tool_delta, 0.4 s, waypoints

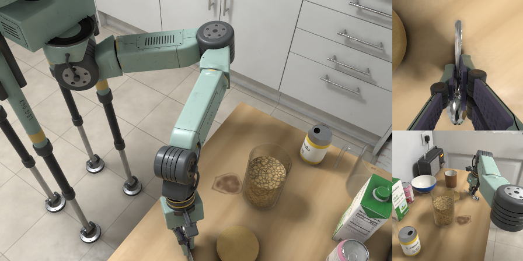R -15 820 313, 8 96 -28, -95 -1 -31, 5. Camera 842, 1 78 63, 100 -1 0

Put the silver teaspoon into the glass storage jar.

R513500457500500500495
